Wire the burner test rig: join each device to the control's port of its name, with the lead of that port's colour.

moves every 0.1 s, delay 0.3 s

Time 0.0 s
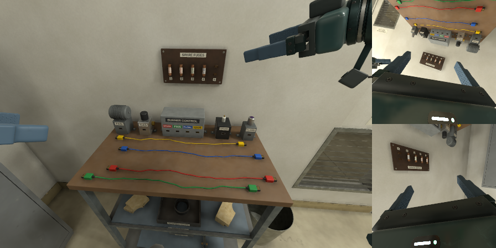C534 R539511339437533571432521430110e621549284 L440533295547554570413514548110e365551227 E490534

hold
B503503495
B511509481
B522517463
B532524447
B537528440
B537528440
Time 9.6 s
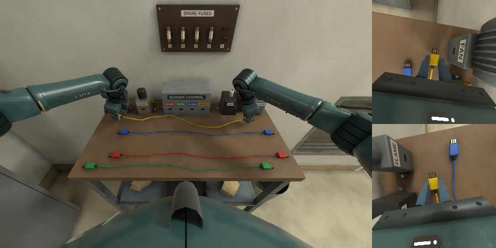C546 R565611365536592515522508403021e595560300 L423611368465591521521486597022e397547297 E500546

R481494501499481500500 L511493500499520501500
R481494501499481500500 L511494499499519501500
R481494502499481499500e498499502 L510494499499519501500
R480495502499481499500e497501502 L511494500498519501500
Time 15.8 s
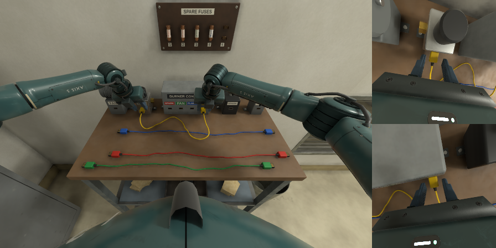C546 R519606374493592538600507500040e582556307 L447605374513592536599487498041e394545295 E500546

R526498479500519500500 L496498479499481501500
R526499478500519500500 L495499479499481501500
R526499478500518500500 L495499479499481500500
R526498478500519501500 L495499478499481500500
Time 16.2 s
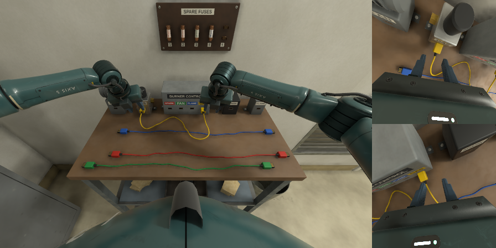C546 R528603367502592539597507478040e590555304 L446603366504593537597487520041e391543293 E500546

R526498478499519501500 L495498478499481501500
R526499478499519500500 L496498478499481501500e499496499
R526499479499518500500e515504488 L496499479499481501500e498495500
R526499480500519500500 L496500480499481500500
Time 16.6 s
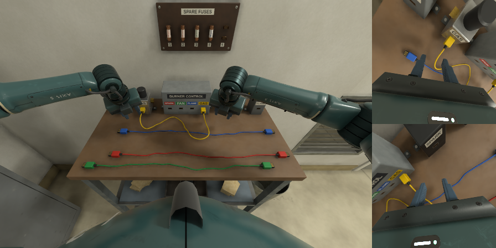C546 R540602357513592536586508450040e598555300 L443602357492593536587488548041e389542291 E500546

R526500484500519500500 L496501484499481500500
R525501490500519500500 L496501490499481501500
R526502496500519500500 L496502496499481501500
R526503500500518500500 L496503500499481501500
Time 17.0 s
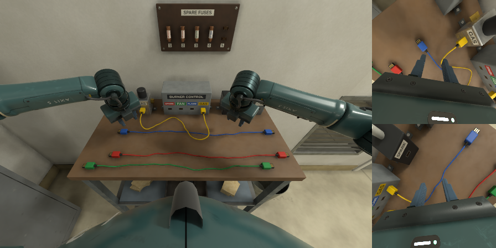C546 R551602349522592532569508428040e604557295 L442602349483593532570489570041e388541290 E500546

R526504501500518500500 L496503502499481501500
R526504501500519500500 L496504502499481501500
R525504502500519500500 L496504502499481500500
R525503502500519500500 L497503501500481500500
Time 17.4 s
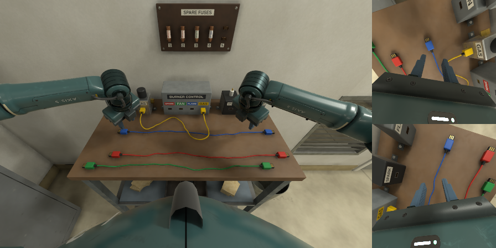C546 R561603349528592526551508414040e607557292 L440603349474593526552490585041e392542294 E500546

R525503501500519500500 L497503502500481501500
R525503501500518501500 L497503502499481501500
R524504502500517501500 L497503501499482501500
R523503501500517500500 L497503501500483500500
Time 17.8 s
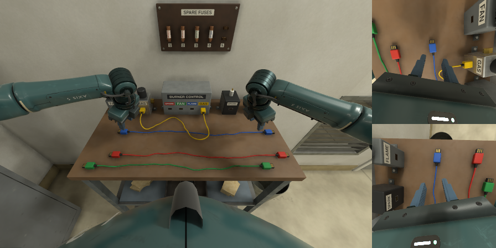C546 R571604350534592517525508404040e609558290 L439604350467593518526491596041e396544297 E500546

R517502501500513500500 L498502501500487500500
R511501501500508500500 L498501501500492500500
R505501500500504500500 L500501500500496501500
hold
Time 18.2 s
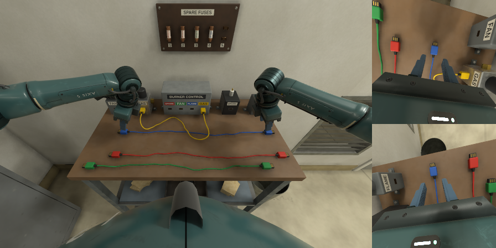C546 R580606350537593509503508400040e610558289 L437605350464593509503492600041e399545299 E500546

L500500500500500500500
hold
hold
hold
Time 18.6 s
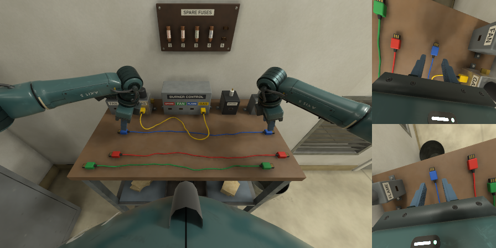C546 R582606350537593507499508400040e610558289 L437606350463592507499492600041e399545299 E500546

hold
hold
hold
L500500501
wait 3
R503506501500499500494 L497506501500500500493
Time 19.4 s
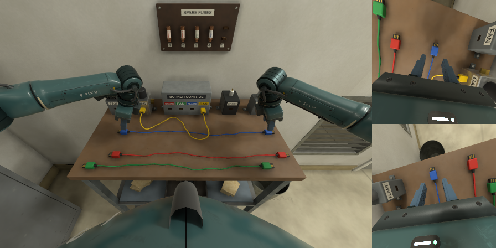C546 R582606350537593507499508400040e610558289 L437606350463593508500492600041e399545299 E500546

R505513501500499500491 L494513502500500500491
R508520501500499499500 L491520502
R509522502 L490522502
R509521502500499500500 L491521502
R508517502 L493518502
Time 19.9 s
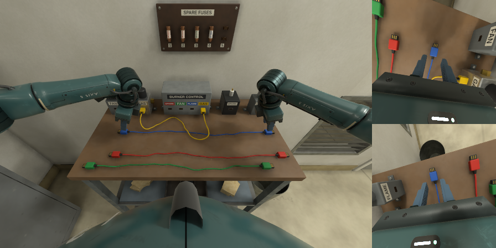C546 R583609351537593508500508400031e610559288 L436609351463593508500492600032e399547299 E500546

R505512501 L495513502
R503508501 L497508501
R502504500 L498504500
hold
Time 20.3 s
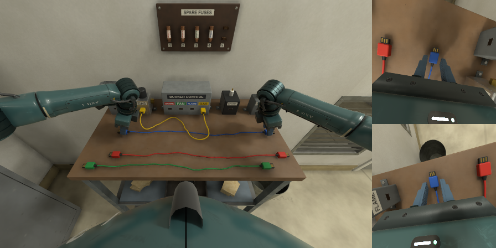C546 R586618351537593508501508400031e611561287 L432617352463593507500492600032e398550298 E500546

L500500500
R500501500500500500469 L501500500500500500468
hold
hold
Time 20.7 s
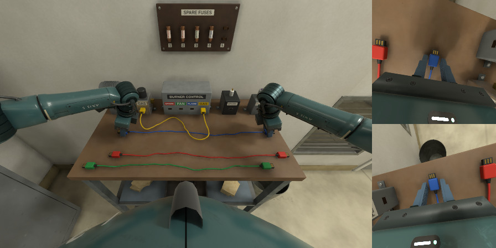C546 R587619352537593508501508400031e611562287 L432619352463593508500492600032e398550298 E500546

hold
hold
hold
R499496500 L501496500
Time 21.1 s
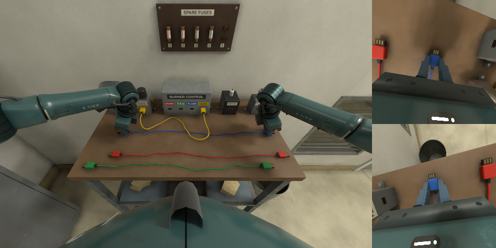C546 R587619351537593508501508400021e611562287 L432619352463593508500492600021e398551298 E500546

R498491500 L503491500500501500500
R497485501500498500500 L507485501500503500500
R496482502500494500500 L511482502500506500500
R497484505500489499500 L518483504499511501500
R498487507499484499500 L522486507499515501500
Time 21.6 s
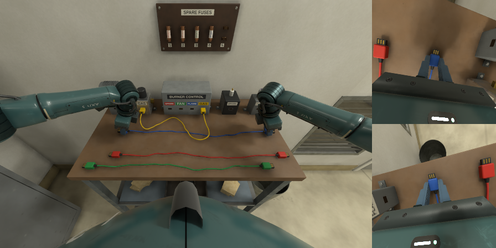C546 R586617351537593508501508400021e611560287 L432616352463593508501492600021e398549298 E500546

R499489509499482499500 L526489509499518501500
R499490509499481499500 L526490509500520500500
R499490509499481499500 L526491509500520500500
R499490510499480500500 L526490509500520501500
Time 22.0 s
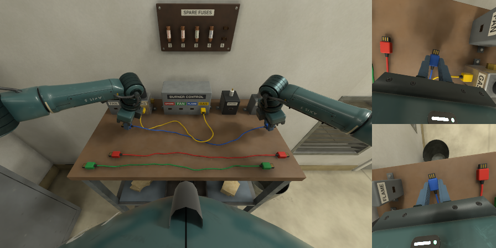C546 R585610354536592514519508402021e612558287 L440610354464592513518493598021e402546301 E500546

R499490510499480500500 L528490509499520501500
R499490509499481499500 L528490509499519501500
R499490508499481499500 L528491508499519500500
R499492508499481499500 L528491508500519500500
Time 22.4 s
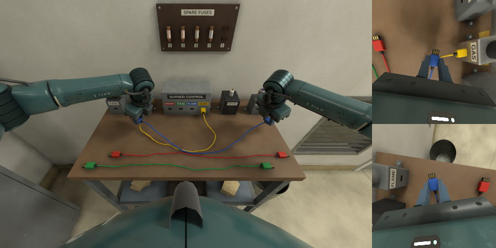C546 R585606358531592522546506411021e614555286 L451606358468592522545494589021e408544304 E500546

R498494508500480499500 L532493507500520501500
R498496507500480499500 L537496507500520501500
R498499506499480499500 L540499505499520501500
R498500505499481500500 L542500504499520500500
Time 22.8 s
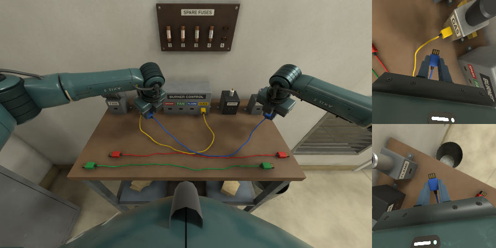C546 R584602361526592529568504427021e615553285 L463602361475592529568496573021e414542307 E500546

R498501504499481499500 L544501504499520500500
R498501504499481499500 L543501504500519500500
R498501504499480499500 L544501504500519501500
R498501504499480499500 L542502504500519501500
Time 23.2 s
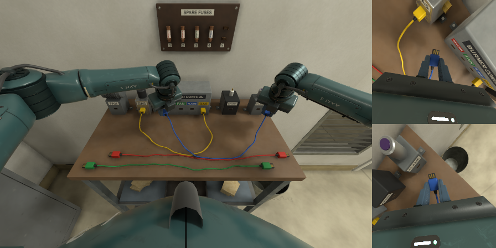C546 R583602364516592535588503452021e617552283 L482602364484593534588498548021e425542310 E500546

R498503505499481499500 L540503505499520501500
R498507506499482500500 L535506506499518500500
R499513507499484500500 L525512507500516500500
R499517508500487499500 L514517508500513500500
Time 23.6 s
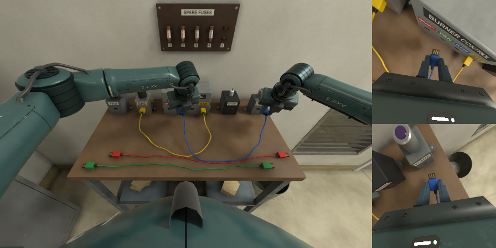C546 R582602365508593537597501476021e618552281 L498602365491593537597499525021e437543312 E500546

R499517507500491499500 L506517508500509500500
R499514506500495500500 L502514506500506500500
R500508503500498500500 L500508503
R500504502 L500504501
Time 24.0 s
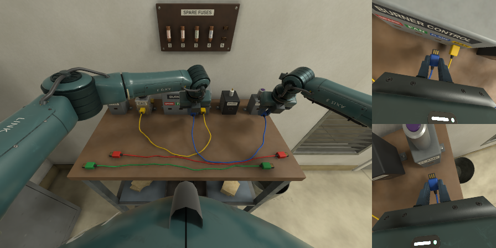C546 R582608368501593537600500497021e617554282 L507608368498593537600500504021e443546312 E500546

hold
hold
hold
hold
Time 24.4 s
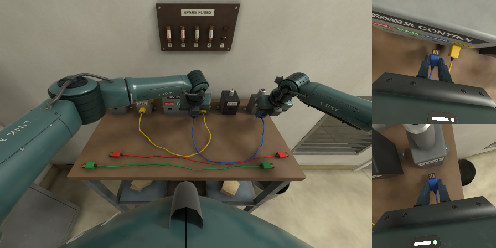C546 R582611370500593537600500500021e616555283 L507611370500593537600500500021e443547312 E500546

hold
R502500503 L498500504500500498500
R503500507500499501500 L496500508499501496500
R504500510 L495501510499501495500
R504500510500499501500 L497500510500501496500
R503500509 L498500509500501498500
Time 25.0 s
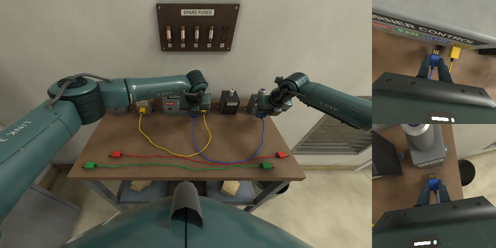C546 R582611371499593537600501500021e616555283 L506611371502593536600498500021e442548312 E500546

R501500508 L499500509500500499500
R500500509501500500500 L501500509501500499500
R500500511502500500500 L500500511502500500500
R500500514503500500500 L500500513503500500500
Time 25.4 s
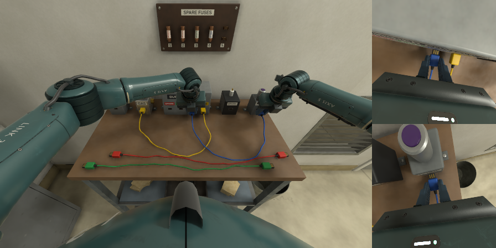C546 R583611375498593537600502501021e614555285 L506611375506593536600494499021e441549312 E500546

R500500515504500500500 L500499515
R500500517 L500499516504500500500
R500500516504500500500 L500499515
R500500511503500500500 L500499513
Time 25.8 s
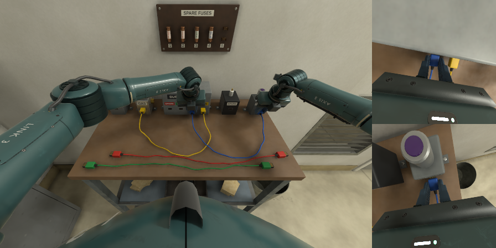C546 R583611378498593538600502501021e612556288 L506611378506593537600494499021e444549313 E500546

R500500508503500500500 L500499509503500499500
R500500503501500500500 L499500504501500499500
R500500499500500500500 L499500499500500499500
R500500498 L499500499
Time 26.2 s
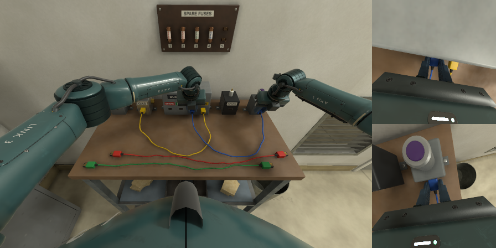C546 R584611378498593537600501501021e612556289 L506611378506593536600494499021e444549313 E500546

L499500499
hold
hold
R499500499500500500512 L499500499499500500512
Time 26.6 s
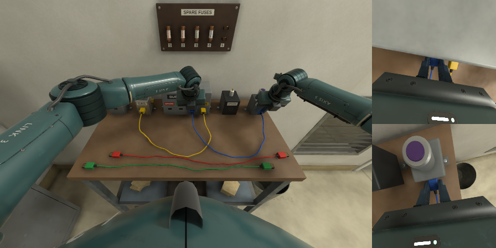C546 R583611377498593537600501501021e613555287 L506611377507593536600493498021e443549312 E500546

hold
L500499500500500500500
R501498500 L500497501
R501493499 L499491498
R501487495500502500507 L497485494500498500507
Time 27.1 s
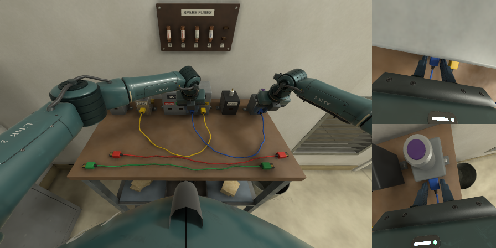C546 R583611377498593537600501501033e613555287 L506611377507593536600493499033e443549312 E500546

R500484487500505500500 L491484489500494500500
R500485479500508501500 L484487485500490501500
R500490472501513501500 L476492481500485501500
R500495467501517501500 L472495479500482500500
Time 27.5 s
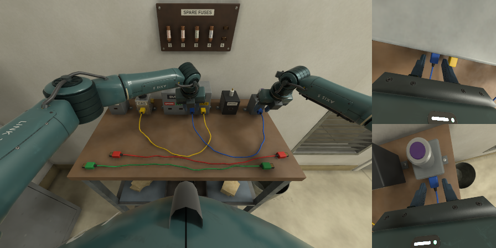C546 R583607374499593537600501498040e615554285 L504606375506593536600493502040e439546312 E500546

R500498464500519501500 L470498477499480500500
R500498463500519501500 L470498477499480500500
R500498463500519501500 L470498477499480500500
R500498463500519501500 L470498477499480500500
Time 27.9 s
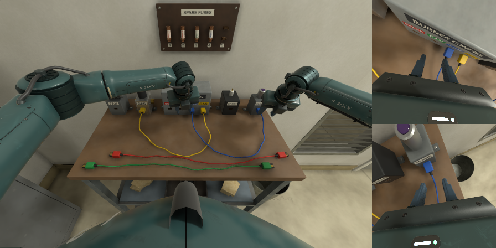C546 R584604362506592538597503476040e621552278 L493603367497593537596493526040e429543311 E500546

R499498463499519501500 L471499477499480500500
R499499464499519501500 L471499477500480500500
R500499466500519501500 L471499477500481500500
R500500470500519501500 L470500476499481500500
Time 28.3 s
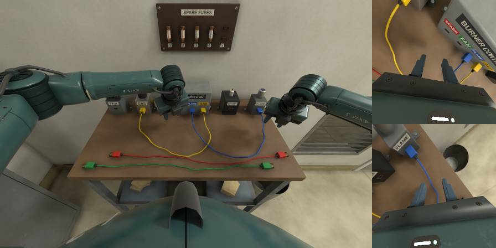C546 R583603344517593534585504448040e625551270 L479602356486593534583493555040e419542309 E500546

R500501476500519501500 L470502476499480500500
R499502483500518501500 L471503477499480501500
R499503487500519501500 L471504477499480501500
R499504488500519501500 L471503476499480500500
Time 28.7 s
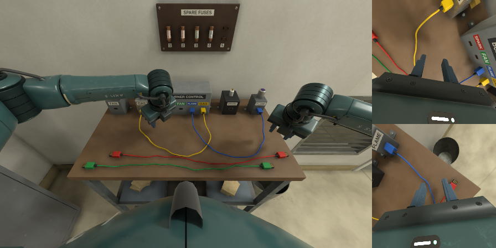C546 R584603332524593529568505427040e627551267 L467602346477593529564492576040e410542305 E500546

R500504489500519500500 L471504476500480500500
R500504489500519500500 L471504476500480500500
R499504489500519501500 L471504476499480500500
R498503489500518501500 L472503476499481500500
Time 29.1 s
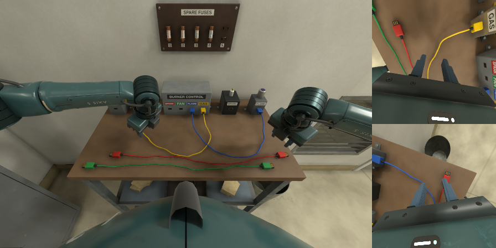C546 R584604328530593523549506413040e626552268 L456604337471593522543493590040e402544301 E500546

R499503489501517501500 L473503477500481501500
R499503490501516501500 L475503478500482500500
R499503492500513501500 L480503483499486500500
R499502495500509500500 L488502490499492500500
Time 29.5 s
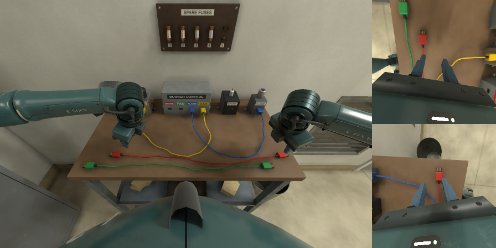C546 R583605324534593515525507403040e625554270 L445605327466593513517493598040e393545295 E500546

L494501495500496500500
hold
hold
hold
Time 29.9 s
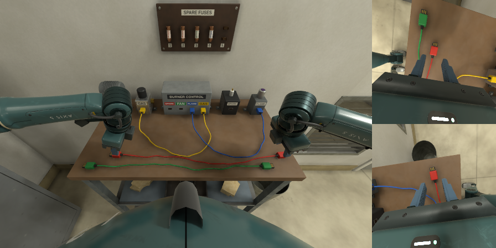C546 R583606321535593511511507401040e624555271 L439606322465593507502493600040e388546290 E500546

R502506501500500500494 L498506501500500500494
R505512502500500500491 L495512501500500500491
R508519502 L492519501
R509521503 L491522501500499500500
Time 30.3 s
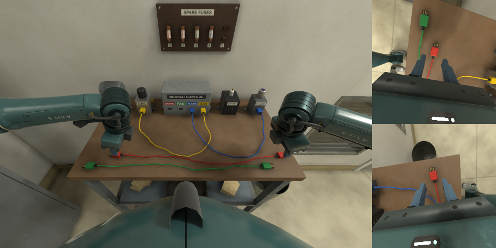C546 R583607321535593511511508401036e624555271 L438607322465593507502493600035e388546290 E500546

R508520502 L491521501
R506516502 L493517502
R504512501 L495512501
R503508501 L497508500
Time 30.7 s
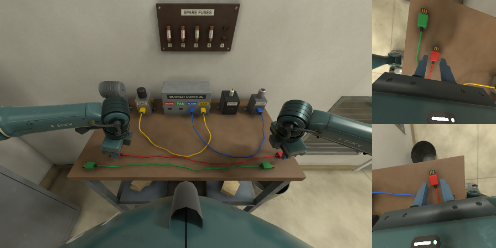C546 R586615322535593511511507401031e625557269 L435615322465593507501493600031e387549288 E500546

R502505500 L498504500
hold
R500500500
R500500500500500500469 L500500500500500500469
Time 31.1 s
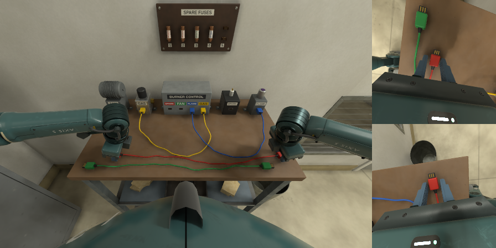C546 R588619323535593511511507401031e625558268 L433619322465593507501493600031e386551287 E500546

hold
hold
hold
hold
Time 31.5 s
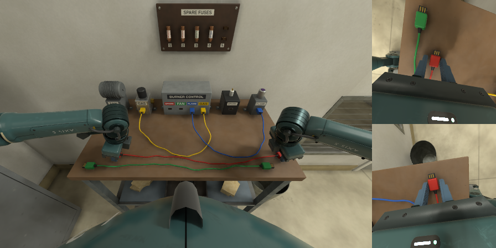C546 R588619323535593511511507401022e625558268 L433619322465593507501493600023e386551287 E500546

hold
R499496500 L501496500
R498492500e500493503 L503491501
R496486503500498500500e500493504 L506485503500503500500
R493483507499495500500 L508483507500506501500
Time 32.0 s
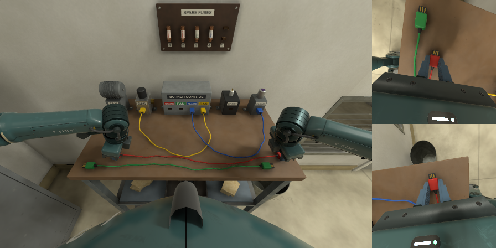C546 R588618323535593511511507401021e625558268 L433618322465593507501493600021e386551287 E500546

R490483514499490500500 L512483515499511501500
R488486521499485499500 L515486522499515501500
R487489525499483499500 L516489526500518500500
R486490527500482499500 L516490527500519500500
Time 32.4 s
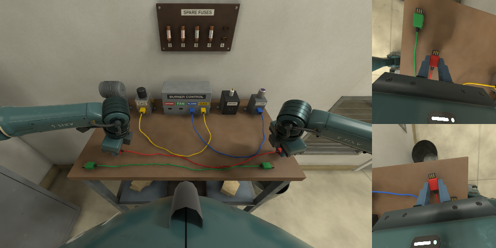C546 R585612326534593513518507402021e624555271 L437612326465593510510494599021e388548290 E500546

R487490527500481500500 L517490527500520500500
R487490527500481500500 L517490527500520501500e513491511
R486490528500481499500 L517490527500520501500e514491511
R486491527500482499500 L517490527500519501500e513491510
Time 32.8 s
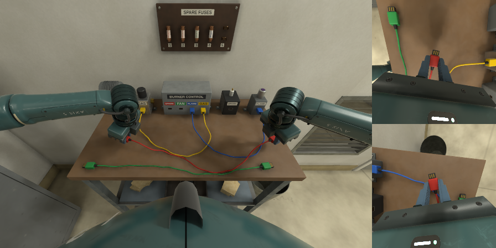C546 R580608336531593520543505410021e620555277 L443607337468593518536495593021e394545295 E500546

R486491526499482499500 L518491526499519500500
R486491525499481499500 L519491525500520500500
R483493523500481499500 L520493522500520500500
R481496520500481499500 L522496520500520501500
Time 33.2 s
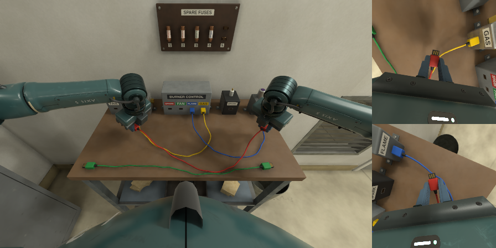C546 R574604347526593527565504424021e616554283 L451603348473593525560496580021e399542299 E500546

R479499517500482500500 L525498517500519501500
R479501514499482500500 L527500515500520500500
R479501513499481499500 L527501513500520500500
R477500514499481499500 L528501513499520500500
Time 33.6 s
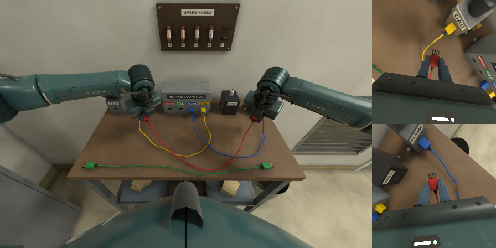C546 R566602356518593532583503445021e612554288 L460602356480593531580498559021e406541303 E500546

R478501514500482499500 L527501513499519501500
R478502513500482500500 L527501513500519501500
R480504512500482500500 L525503512500519500500
R483507512499483499500 L523506512500518500500
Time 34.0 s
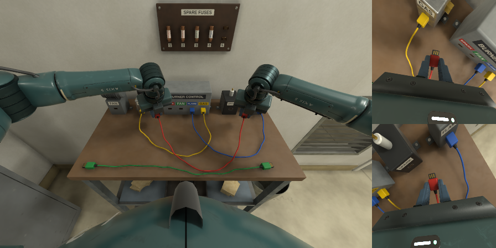C546 R557602362511593535595501468021e607554293 L471602362488593534594499535021e412541306 E500546

R488513512499485499500 L516512512500516500500
R494517511500488500500 L509517511500513500500
R498517508500492500500 L503517509500509500500
R499512505500496500500 L501513507500505500500
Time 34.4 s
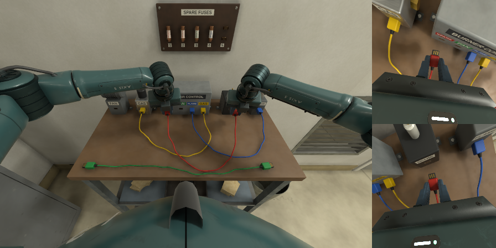C546 R550605367503593536600500492021e603555296 L480605367497593536600500510021e418543308 E500546

R500508503 L500509503
R500504501 L500504501500501500500
L500501500
hold
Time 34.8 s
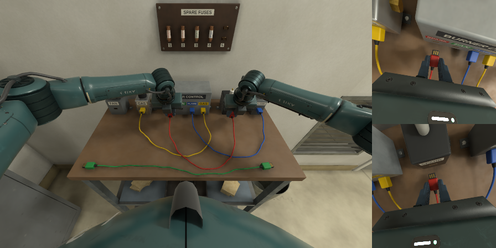C546 R549611369500593536600500500021e602557296 L481611370500593536600500501021e420546309 E500546

hold
L500500500
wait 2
R502500504500499501500 L499500503500500499500
R504500507500499503500 L497500507500501497500
R505500510500499504500 L496500510500501496500
R505499510500499503500 L496500510500501496500
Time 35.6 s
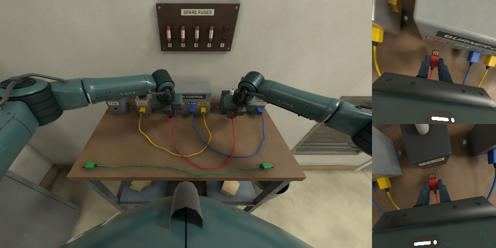C546 R549611370499593536600501500021e602557296 L481611370501593536600499500021e420546309 E500546

R503499509 L498500509
R501499509 L500501509
R500500509501500500500 L501500509
R500500511502500500500 L500499511502500500500
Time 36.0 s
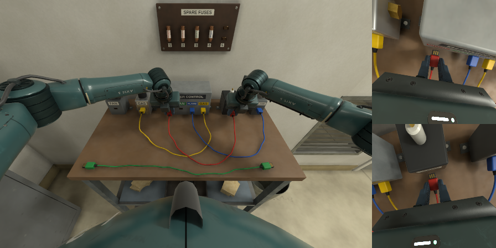C546 R551611373495593535600505501021e602557296 L480611374505593535600495499021e418547308 E500546

R500500513503500500500 L500499513
R500500515503500500500 L500499514503500499500
R500500517504500501500 L500499516504500499500
R500500515 L500499514
